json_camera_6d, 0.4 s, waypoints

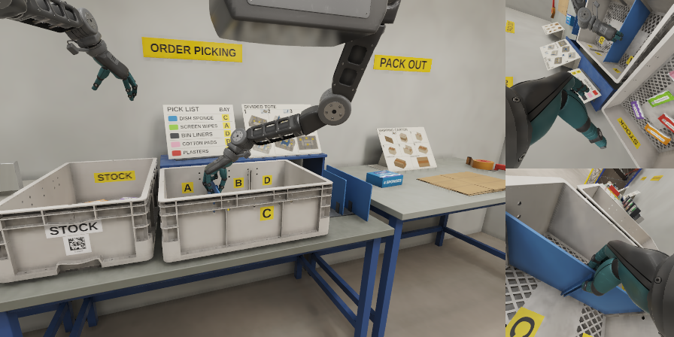R -145 85 996, -6 95 30, -96 4 -29, 11, tips 15 32 124, 24 57 125, 6 58 125, -10 43 56. L -491 -270 911, -42 62 66, -89 -17 -42, 96, tips 15 12 123, 21 -106 124, 4 -106 125, -13 -107 122. Base. Camera 497, 1 -97 -25
{"right": {"position": [-0.145, 0.085, 0.996], "rotation": [0.287, 0.304, -0.908, -0.956, 0.036, -0.291], "gripper": 0.011, "thumb": [0.015, 0.032, 0.124], "index": [0.024, 0.057, 0.125], "middle": [0.006, 0.058, 0.125], "ring": [-0.010, 0.043, 0.056]}, "left": {"position": [-0.491, -0.270, 0.911], "rotation": [0.150, 0.765, -0.626, -0.894, -0.165, -0.416], "gripper": 0.096, "thumb": [0.015, 0.012, 0.123], "index": [0.021, -0.106, 0.124], "middle": [0.004, -0.106, 0.125], "ring": [-0.013, -0.107, 0.122]}, "base": [0.000, 0.000, 0.000]}

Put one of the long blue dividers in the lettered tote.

{"right": {"position": [-0.147, 0.087, 0.997], "rotation": [0.287, 0.305, -0.908, -0.956, 0.035, -0.290], "gripper": 0.020, "thumb": [0.015, 0.026, 0.124], "index": [0.024, 0.063, 0.126], "middle": [0.006, 0.064, 0.125], "ring": [-0.010, 0.042, 0.056]}, "left": {"position": [-0.491, -0.270, 0.911], "rotation": [0.150, 0.765, -0.626, -0.894, -0.165, -0.416], "gripper": 0.096, "thumb": [0.015, 0.012, 0.123], "index": [0.021, -0.106, 0.124], "middle": [0.004, -0.106, 0.125], "ring": [-0.013, -0.107, 0.122]}, "base": [0.000, 0.000, 0.000]}
